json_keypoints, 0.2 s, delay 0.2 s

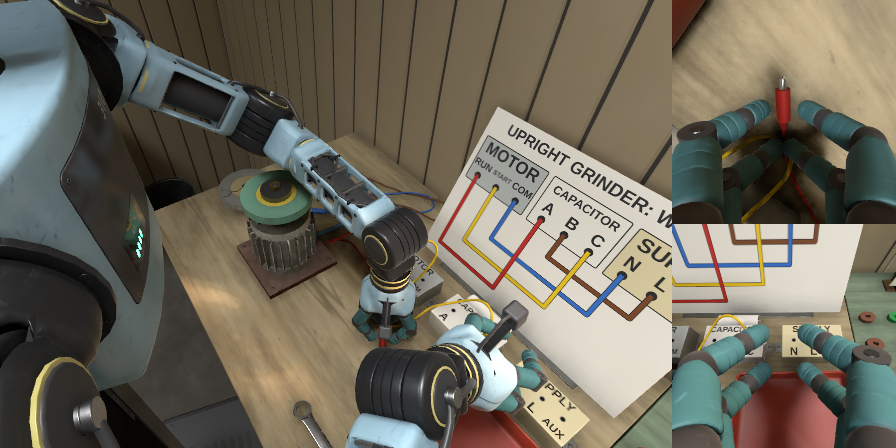R 481 -181 972, 76 20 -62, 25 -97 0, 21, tips 19 -19 131, 19 19 131, -19 19 131, -19 -19 131. L 404 -14 817, -1 -2 -100, -88 47 0, 21, tips 18 18 131, 19 -18 131, -19 -7 130, -19 7 130. Base. Camera 216 -342 1453, 22 66 -72, 95 -33 -2
{"right": {"points": [390.0, -205.0, 1045.4, 476.1, -160.6, 971.6, 486.6, -200.5, 971.4], "thumb": [18.6, -18.9, 130.9], "index": [18.6, 18.6, 131.1], "middle": [-18.6, 19.3, 130.9], "ring": [-18.6, -18.9, 130.6]}, "left": {"points": [404.9, -12.0, 936.6, 386.0, -4.8, 816.6, 421.7, -24.1, 816.7], "thumb": [18.2, 18.4, 131.4], "index": [18.6, -18.5, 131.2], "middle": [-18.6, -7.3, 130.5], "ring": [-18.6, 6.7, 130.1]}, "base": [0.0, 0.0, 0.000]}

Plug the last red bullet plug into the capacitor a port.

{"right": {"points": [390.7, -205.0, 1045.3, 476.7, -160.5, 971.4, 487.3, -200.8, 971.3], "thumb": [18.6, -19.1, 130.9], "index": [18.6, 18.9, 131.2], "middle": [-18.6, 19.3, 130.6], "ring": [-18.6, -18.8, 130.6]}, "left": {"points": [399.6, -21.8, 936.8, 385.9, -5.9, 817.0, 420.8, -24.0, 817.1], "thumb": [18.2, 17.3, 131.4], "index": [18.6, -17.5, 131.2], "middle": [-18.6, -21.2, 131.4], "ring": [-18.6, 20.9, 131.1]}, "base": [-0.1, -0.2, 0.000]}
